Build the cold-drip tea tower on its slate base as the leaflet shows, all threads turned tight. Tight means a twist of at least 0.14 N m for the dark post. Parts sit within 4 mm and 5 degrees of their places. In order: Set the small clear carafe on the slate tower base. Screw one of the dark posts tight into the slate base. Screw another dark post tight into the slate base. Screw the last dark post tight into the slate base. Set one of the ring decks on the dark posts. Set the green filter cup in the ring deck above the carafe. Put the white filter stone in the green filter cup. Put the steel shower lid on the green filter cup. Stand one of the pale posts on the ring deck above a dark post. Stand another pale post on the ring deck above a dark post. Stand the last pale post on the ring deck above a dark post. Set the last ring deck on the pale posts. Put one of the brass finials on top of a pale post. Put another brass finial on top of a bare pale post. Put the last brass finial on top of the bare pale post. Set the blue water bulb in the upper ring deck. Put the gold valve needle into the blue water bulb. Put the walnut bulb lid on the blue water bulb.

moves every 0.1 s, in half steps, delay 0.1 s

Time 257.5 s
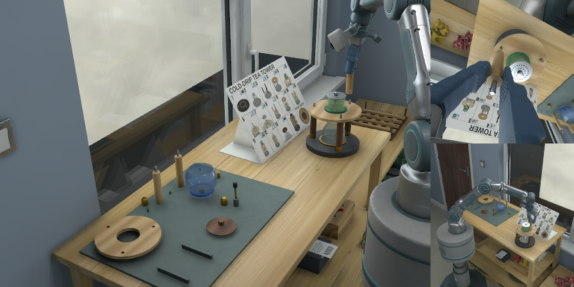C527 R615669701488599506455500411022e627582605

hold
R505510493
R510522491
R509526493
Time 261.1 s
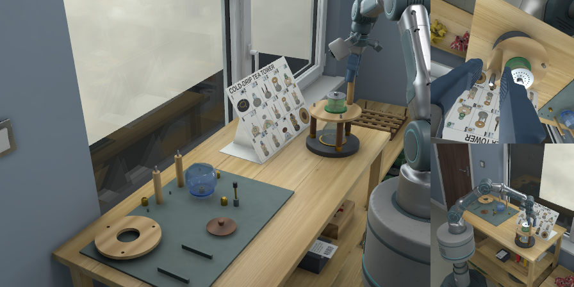C527 R616675700488599506455500411035e628582604

R446414471
R420442458
R401476449500498502500
R394500443500496502500
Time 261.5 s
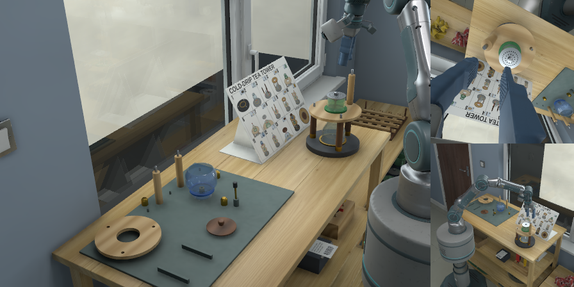C527 R605658694488599506455500411042e623575597

R392514441
R390516443500498500500
R390516443500496502500
R392516443500496502500
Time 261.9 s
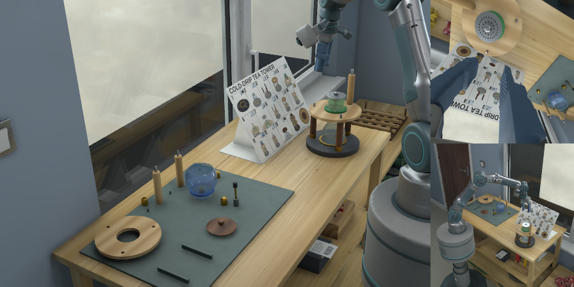C527 R582660683488599506456501410042e615571590

R392516443
R390516443500498502500
R390516441500496502500
R392516443500496502500
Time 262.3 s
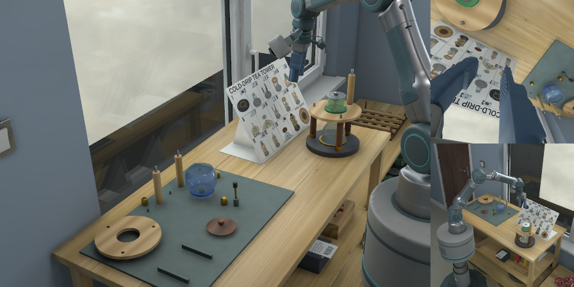C527 R559665671488599506458500409042e606570585

R392516443
R392518443500498502500
R390516443500496502500
R390514443500496502500
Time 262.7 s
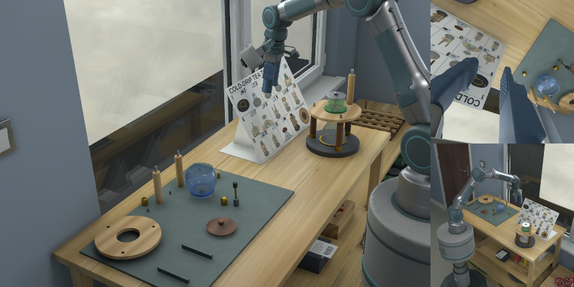C527 R535669660488599506460500408042e595572583

R392516441
R392516443500498502500
R392516443500496502500
R392516443500496502500
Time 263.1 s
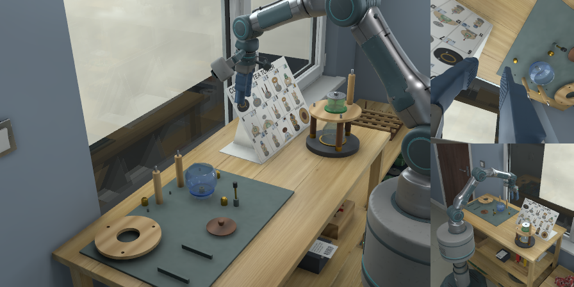C527 R511673648488599505462500408042e583577580

R392516443
R392516443500496502500
R392516443
R394518443
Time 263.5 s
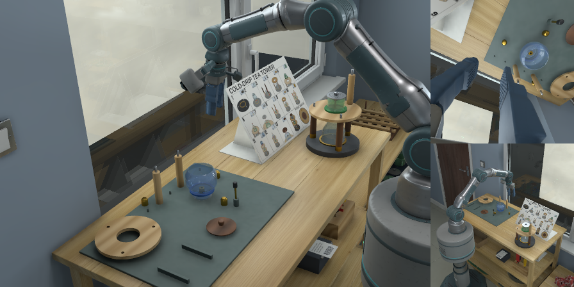C527 R488677636488599505464500407042e570586578

R398526446500498502500
R405536451502496502500
R431554464
R459566477
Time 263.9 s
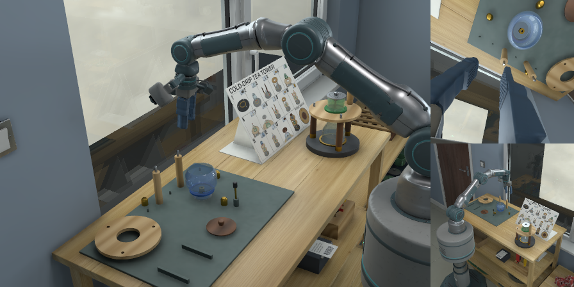C527 R465683625488599505466500406042e555600576

R485562491
R498548498
R504526501
hold
